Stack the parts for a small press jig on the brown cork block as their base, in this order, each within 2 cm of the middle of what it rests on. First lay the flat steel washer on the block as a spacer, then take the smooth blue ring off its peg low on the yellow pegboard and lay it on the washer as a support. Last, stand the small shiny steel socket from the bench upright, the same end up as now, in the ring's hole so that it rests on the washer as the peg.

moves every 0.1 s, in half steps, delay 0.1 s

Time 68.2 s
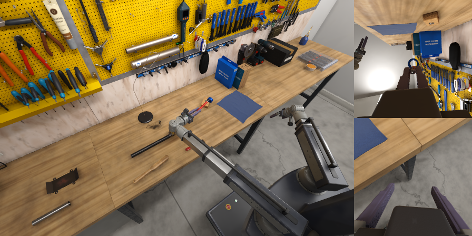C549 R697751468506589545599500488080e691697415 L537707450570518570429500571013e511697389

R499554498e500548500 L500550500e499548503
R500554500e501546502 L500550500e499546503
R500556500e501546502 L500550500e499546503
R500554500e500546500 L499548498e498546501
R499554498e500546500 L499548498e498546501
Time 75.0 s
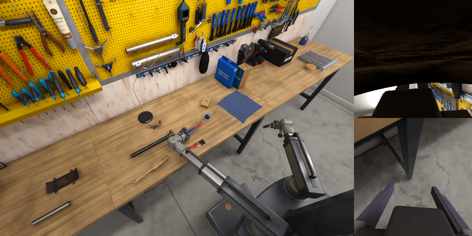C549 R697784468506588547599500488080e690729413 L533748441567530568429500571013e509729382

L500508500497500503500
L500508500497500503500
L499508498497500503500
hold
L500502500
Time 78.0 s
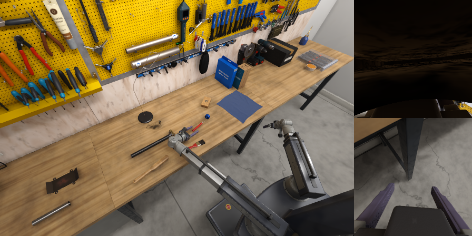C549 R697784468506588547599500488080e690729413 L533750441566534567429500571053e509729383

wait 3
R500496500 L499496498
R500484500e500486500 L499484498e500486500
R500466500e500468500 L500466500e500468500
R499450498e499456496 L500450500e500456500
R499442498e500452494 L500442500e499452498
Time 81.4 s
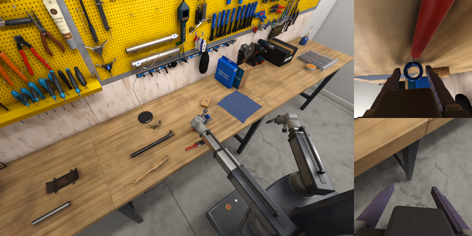C549 R697768468506588547599500488080e690713414 L560749471547557567418500558053e543713407

hold
L500498500
L500498500
L497498499500498500500
L494498496
L494498496500496500500
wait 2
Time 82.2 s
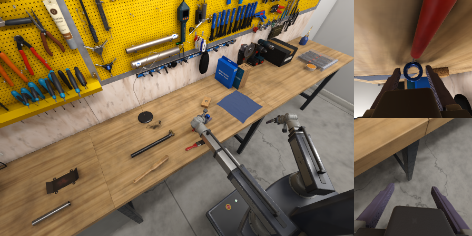C549 R697768468506588547599500488080e690713414 L559749470546557568417500556053e543713406

hold
L500498500500500500460
L500498500500500500460
L500498500500500500460
hold
L499498498500500500460
L499498498500500500460
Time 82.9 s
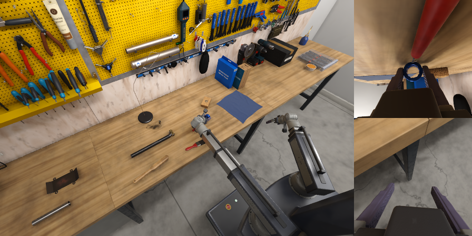C549 R697768468506588547599500488080e690713414 L560749471546557568417500556037e543713406

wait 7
R499494498 L500496500
R499484498e500486500 L500484500e499486503
R500468500e500470500 L500470500e499470503
R500454500e499460498 L499454498e498460501
R500442500e500452494 L499442498e497452497
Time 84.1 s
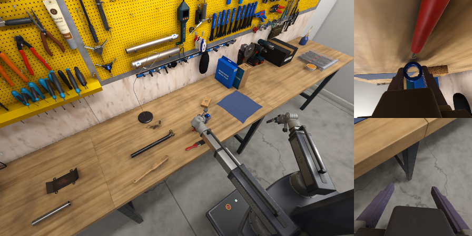C549 R697765468506588547599500488080e690710413 L560746471546557568417500556037e543710406

R499436498e499452490 L499436498e496452495
R499438498e499454492 L499440498e497454497
R499440498e501454496 L500444500e498454501
R500442500e499454498 L500446500e498454501
R500444500e500454500 L500448500e499454503
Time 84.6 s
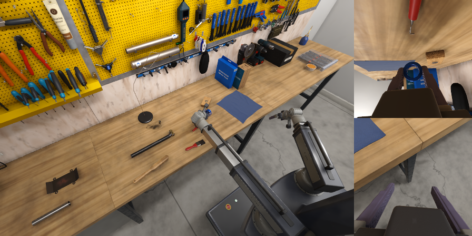C549 R697752468506587549599500488080e690698412 L559733470546556569417500556037e543698405

R500442500e500454500 L499446498e498454501
R499444498e499454498 L499446498e498454501
R499450498e501454502 L499452498e499454503
R499462498e501460508 L500466500e500460506
R500480500 L500482500
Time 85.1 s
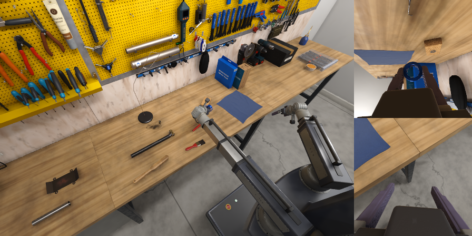C549 R697739468506588547599500488080e690683413 L559720470546557568417500556037e543683406

hold
hold
hold
hold
L501502502500504506500
L501508508503508514500
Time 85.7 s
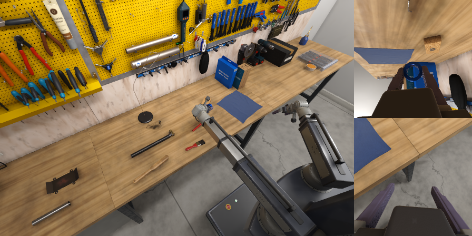C549 R697738468506588547599500488080e690683413 L559719470546557568417500556037e543683406

L500512513504514524500
L500516517506518530500
L498516518507520532500
L498516518507520532500
L500516517507520533500
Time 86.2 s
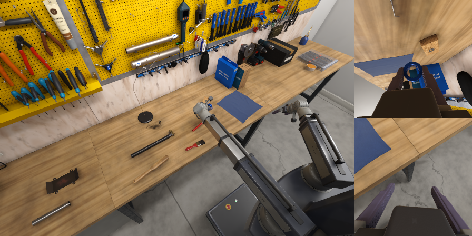C549 R697738468506588547599500488080e690682414 L560722474542563565426481565037e545682411

L500516519507522533500
L498516520507522532500
L498514518505522532500
L498514518507522532500
L498512518507522532500
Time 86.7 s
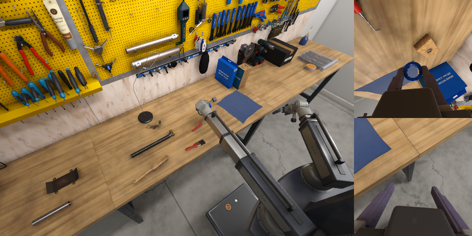C549 R697738468506588547599500488080e690682414 L559727479534571562452457576037e549682418

L498512520504522530500
L500512519504524530500
L498510520504524530500
L498510518504524530500
L498508518504524530500
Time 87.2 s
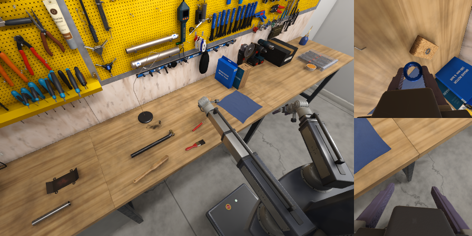C549 R697738468506588547599500488080e690682414 L559730485526576559482444581037e553682425

L500508517504524530500
L498508520504524530500
L498506520504524530500
L498506520504524528500
L500506519502526529500
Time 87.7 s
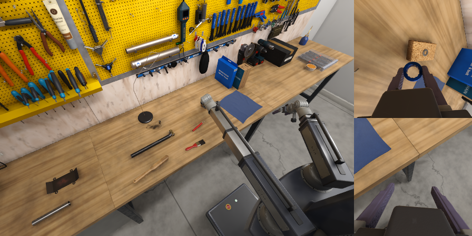C549 R697738468506588547599500488080e690682414 L559733490518580557515440579037e557682431

L500506519502526529500
L498504520502526529500
L498502520502526529500
L501502521502526529500
L501502521502526529500
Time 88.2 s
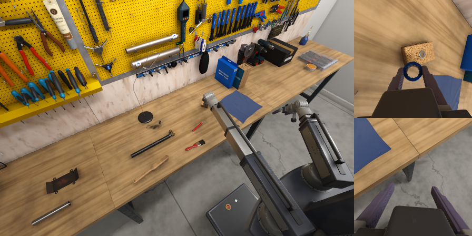C549 R697738468506588547599500488080e690682414 L559734495510583555548447570037e561682437

L500500519502526529500
L500500519502526529500
L503500520502526529500
L501500521499526528500
L501498521499526528500
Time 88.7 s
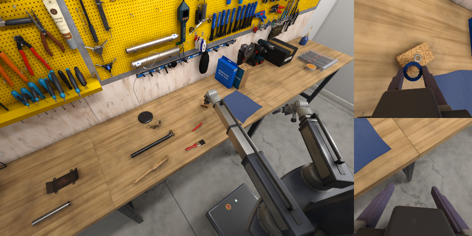C549 R697738468506588547599500488080e690682414 L560735501501583555575462555037e566682443

L501498521499526528500
L503496522500526530500
L503496522500526530500
L503496522499526528500
L503496520498524526500
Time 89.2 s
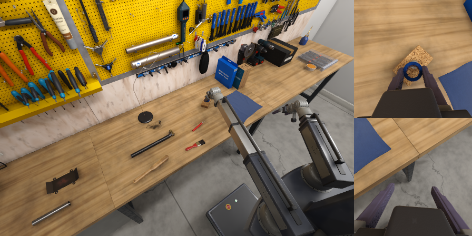C549 R697738468506588547599500488080e690682414 L560735506494583555591482538037e570682447

L503496516497520522500
L502496512500516517500
L501496508500512511500
L499496504500506506500
L500498500
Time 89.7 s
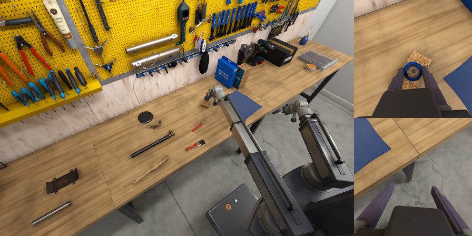C549 R697738468506588547599500488080e690682414 L561734510488582555598500521037e574682451

hold
hold
R499502498 L499502498
R499516498e499518498 L499516498e500518500
R499530498e499534498 L499530498e500534500
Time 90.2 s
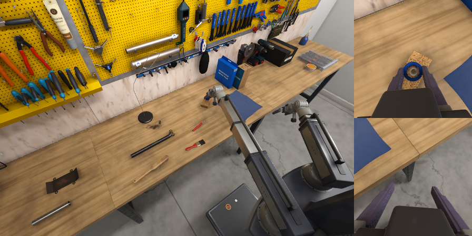C549 R697738468506588547599500488080e690684413 L561735510488582555598500521037e574684451

R499538498e500540500 L499538498e500540500
R499530498e500532500 L499530498e500532500
hold
hold
hold
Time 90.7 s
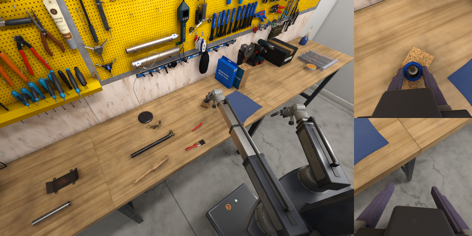C549 R697745468506588547599500488080e690690413 L561742510488582556598500521037e574690451

hold
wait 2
R500500500 L500500500
R500502500 L500502500
R499504498 L499506498
R499506498 L499506498
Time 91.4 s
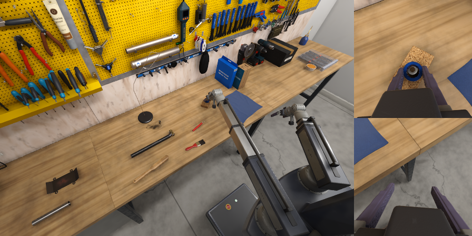C549 R697746468506588547599500488080e691690414 L562742510488582556598500521037e574690451

R497506499 L497506499
R499496498e500498500 L499498498e500498500
hold
hold
hold
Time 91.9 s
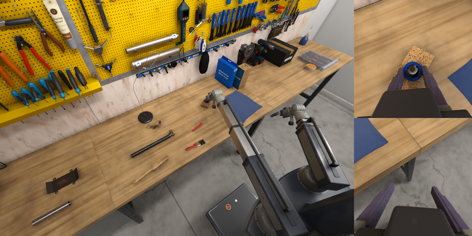C549 R697746468506588547599500488080e690691413 L562743510488582556598500521037e574691451

hold
L499498498500500500513
hold
hold
hold
hold
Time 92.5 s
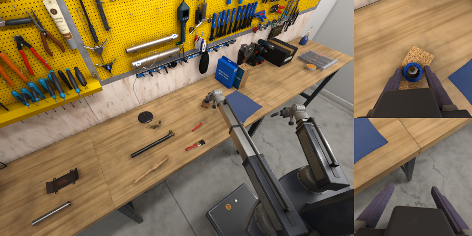C549 R697746468506588547599500488080e690691413 L562743510488582555598500521050e574691451

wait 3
R499492498 L500492500
R499480498e500482500 L500480500e500482500
R500462500e500466500 L499462498e500466500
R500452500e500456500 L499450498e499456498
R499448498e500452500 L497448499e500452500
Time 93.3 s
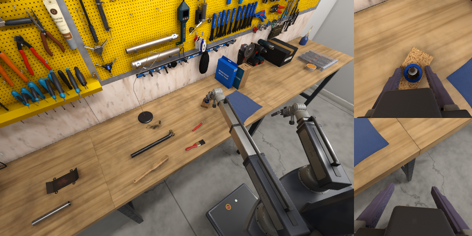C549 R698742468506588547599500488080e691685413 L562738510488582555598500521050e574685451

R499458498e499460498 L497458499e500460500
R497476499e500478500 L499476498e500478500
hold
hold
hold
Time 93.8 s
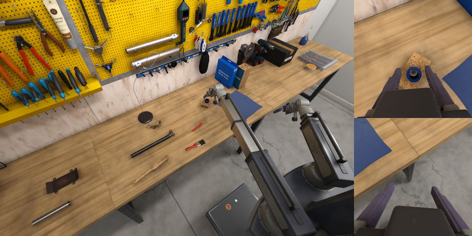C549 R697735468506588547599500488080e690679413 L562731510488582555598500521050e574679451

hold
L479496488502498499495
L455494475503494501486
R499496498 L425492460504490501500
L409492451504486501484
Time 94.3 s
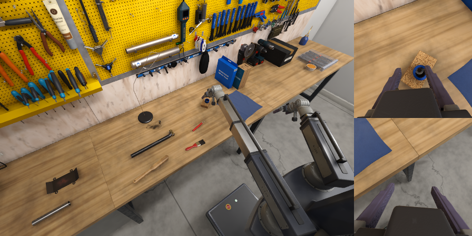C549 R697735468506588547599500488080e690680413 L554731506485581556597500525047e569680447

L398494449503486501500
L396496451503486501500
L393496453500484500500
L394498450500484500500
L395498448500484500500
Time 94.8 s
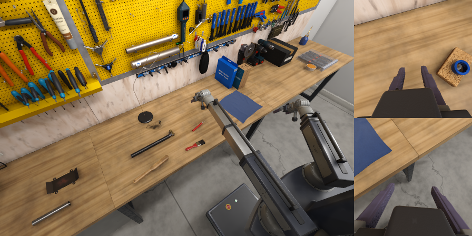C549 R697735468506588547599500488080e690679413 L527730494478581555593500537034e550679437

L396498445500486500500
L400498444500486500500
L403498441500484500500
L404498436501484502500
L403498434501484502500
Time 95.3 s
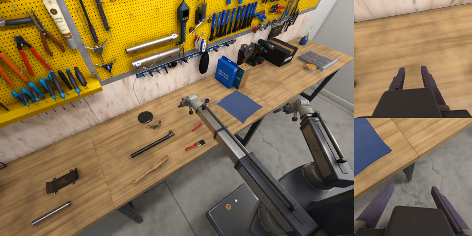C549 R697735468506588547599500488080e690679413 L501730480471581552587500549034e531679426

L403496434503484501500
L402494437503484503500
L402488439506486506500
L404482442509486507500
L414480447511486509500
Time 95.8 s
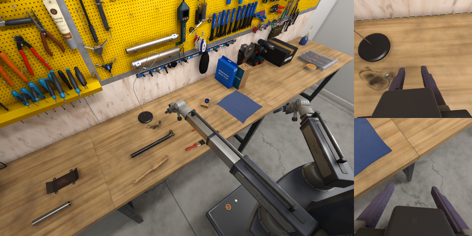C549 R697735468506588547599500488080e690679413 L478728466463578550581500559034e518679416

L427482453509488507500
L442484461506490506500
L459488474506494504500
L480492486503496503500
L494496494
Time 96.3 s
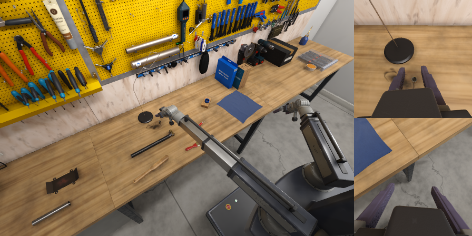C549 R697735468506588547599500488080e690679413 L462725457455573552575499566034e507679406

L499498498
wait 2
R500504500 L500504500
R500516500e500520500 L500516500e502520499
R500534500e500534500 L500534500e500534500
R499548498e501544504 L502548499e499544503
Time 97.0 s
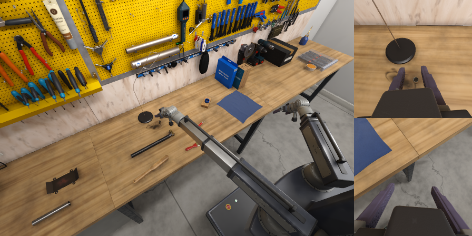C549 R697737468506588547599500488080e690683413 L462727457454572552575500566034e507683405

R499554498e501548504 L502554499e497548503
R500552500e501548504 L499552498e498548501
R500544500e499548498 L499542498e501548497
R502526499e501530496 L499526498e501530497
R501508497
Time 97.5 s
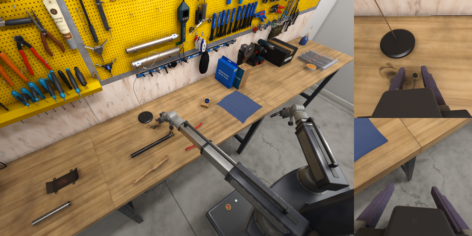C549 R697749468506588546599500488080e690693414 L462739457455573552575500566034e507693405

L500496500
hold
hold
L500500500
L501512502494500494500
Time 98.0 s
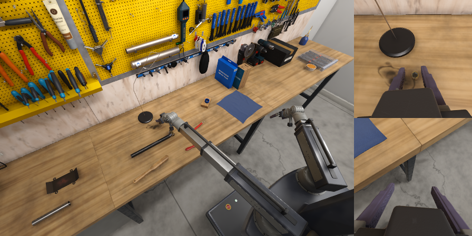C549 R697750468506588547599500488080e691694413 L462740457455572552575500566034e507694405

L501524502487502488500
L499530504483502487500
L501526502483500487500
L501516502490500491500
hold
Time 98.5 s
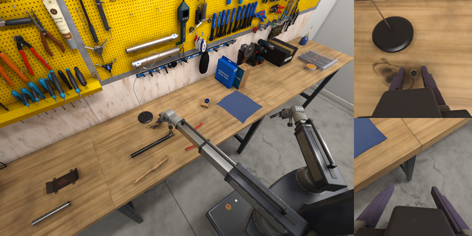C549 R697750468506588547599500488080e691694413 L462746458462582543575500566034e502694412

hold
hold
R500498500 L502498499500500500493
hold
hold
hold
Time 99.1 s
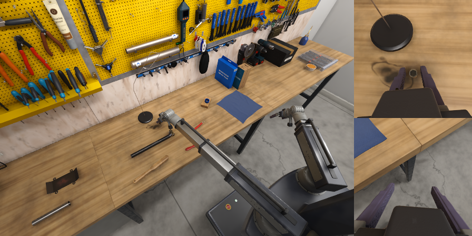C549 R697750468506588547599500488080e691694413 L462746458463582543576500565027e502694412

L500498500500500500493
hold
L499498498500500500493
L499498498
L499498498500500500493
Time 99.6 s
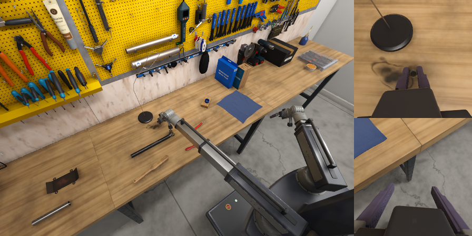C549 R697750468506588547599500488080e691694413 L462746458463582543576500565016e502694412

hold
hold
L500498500500500500504
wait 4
R499494498 L500494500
R499480498e500482500 L500480500e500482500
R500462500e500466500 L499462498e500466500
R500448500e499454498 L501448497e503454497
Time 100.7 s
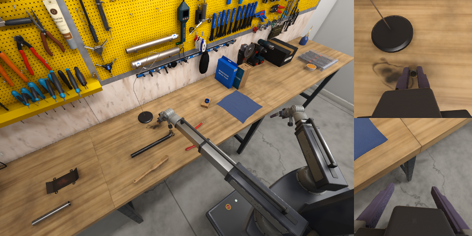C549 R697746468506588547599500488080e690691413 L462743458463582543576500565016e502691412

R500440500e500452494 L501440497e505452496
R499442498e499454492 L500440500e505454496
R501446497e499454498 L500446500e502454499
R502458499e501458504 L500460500e498458505
R500478500e502478506 L499478498e497478503
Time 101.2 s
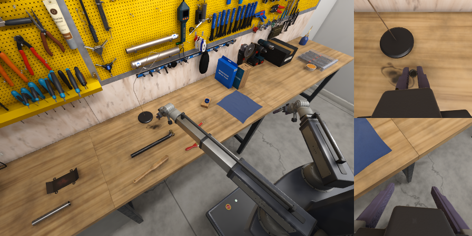C549 R697734468506588547599500488080e691679413 L462730458463582543576500565016e502679412

hold
hold
hold
hold
L518498515500502500500
L537498534500506500500
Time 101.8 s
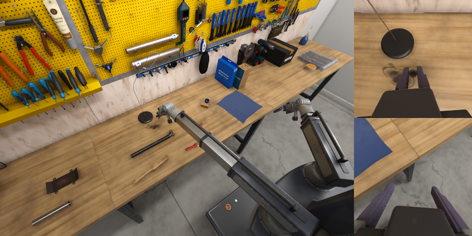C549 R697733468506588547599500488080e690678413 L462730458463582543576500565016e502678412

L563498554500510500500
L577498564500514500500
L590498570500514500500
L589498568500514500500
L593498567500516500500
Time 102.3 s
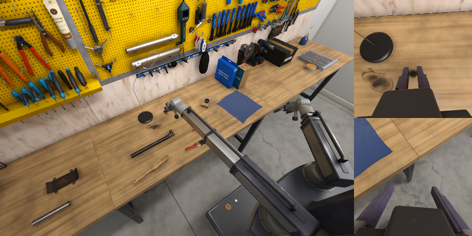C549 R697733468506588547599500488080e690678413 L481730472467583546582500558016e517678424

L594498565500516500500
L598498561502514499500
L599498561502514499500
L598498557500516500500
L599498554500516500500
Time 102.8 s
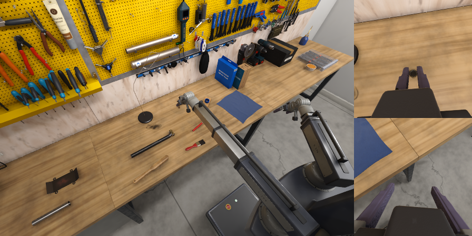C549 R697733468506588547599500488080e690678413 L506730488473582550589500547016e535678436

L602498551500514500500
L603498547502514499500
L604498544502516499500
L606498542500516500500
L607498541500514500500
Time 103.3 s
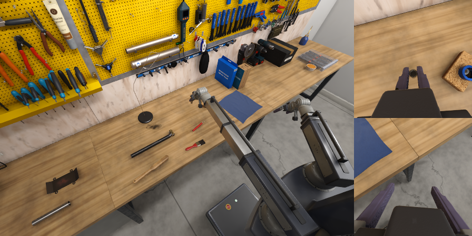C549 R697733468506588547599500488080e690678413 L530730500480582553593500536016e551678443

L604498536500514500500
L598498532499514498500
L585498525499512498500
L565498518502508499500
L544496510502506499500
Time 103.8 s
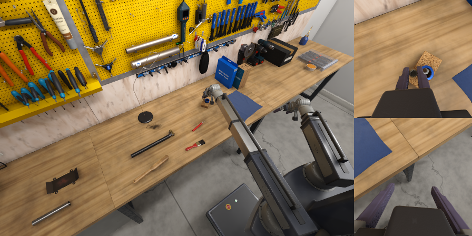C549 R697733468506588547599500488080e690678413 L556730508486583555597500524016e570678450

L523498505
L507498502500502500500
hold
L499498498
hold
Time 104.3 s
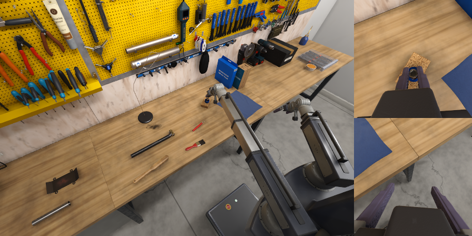C549 R697733468506588547599500488080e690678413 L562730510488582555598500521016e574678451

hold
hold
hold
L499498496
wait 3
L497498503
L496498506
L496498506
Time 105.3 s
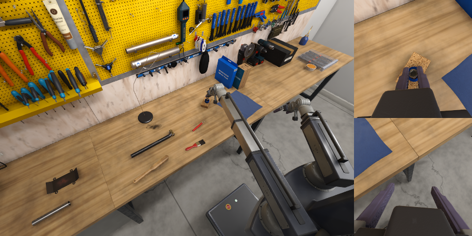C549 R697733468506588547599500488080e690678413 L561730510488583555598500521016e574678451

hold
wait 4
R499500498 L499500498
R499502498 L499502498
R499502498 L499502498
R499502498 L499504498
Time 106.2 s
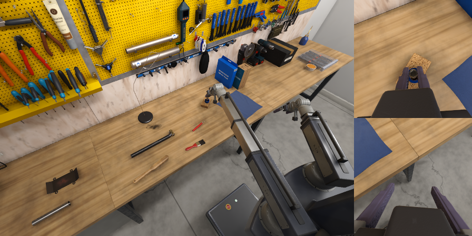C549 R697734468506588547599500488080e690679413 L561730511488582555598500521016e574679452

R499504498 L499504498
R499506498 L499506498
R500506500 L499506498
R499508498 L499508498
R499508498 L499508498
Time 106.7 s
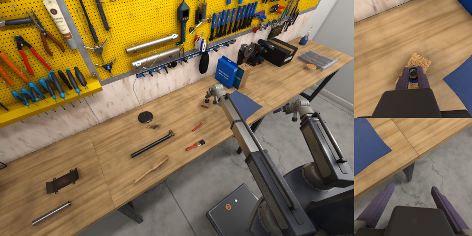C549 R697736468506588547599500488080e691681413 L561732511488582555598500521016e574681451

R499508498 L499508498
R500508500 L499508498
R499508498 L500510500
R499508498 L498508501
R499508498 L499508498
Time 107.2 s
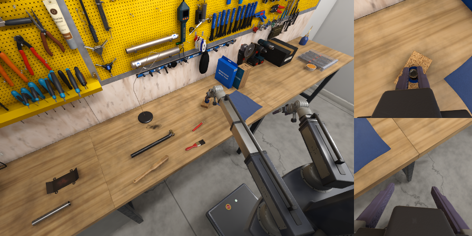C549 R698738468506588547599500488080e691683413 L561735511488583555598500521016e574683452

R497508499 L499508498
R499508498 L499508498
R499506498 L499506498
R500506500 L499506498
R499504498 L499506498
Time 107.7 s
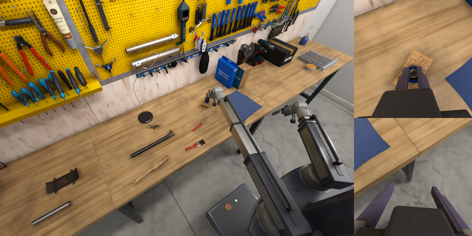C549 R698741468506588547599500488080e691685413 L561737511488582555598500521016e574685451

R499504498
R499502498 L499502498
R500496500 L499498498
hold
hold
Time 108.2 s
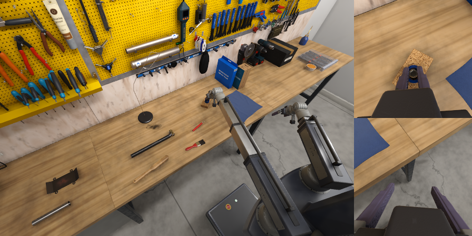C549 R698742468506588547599500488080e691687413 L561738511488582556598500521016e574687451

hold
hold
L500498500500500500514
hold
hold
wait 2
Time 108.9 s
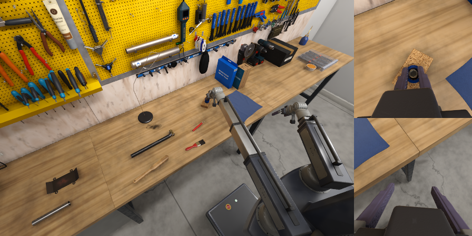C549 R698742468506588547599500488080e691686413 L561738511488583555598500521028e574686452

hold
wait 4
L497492499504500501503
L497482497511500502500
L495476485517496505506
L489472468518488504500
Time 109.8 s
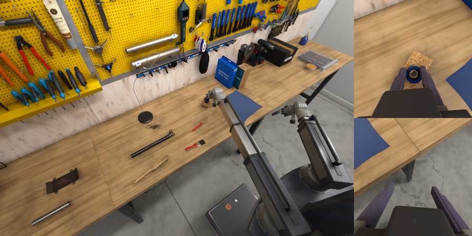C549 R698742468506588547599500488080e691686413 L561736511487580559598500521030e574686450

L481476445516478503500
L473484427510470503500
L474494424503466501500
L478504438497464497500
L483510451494462496500
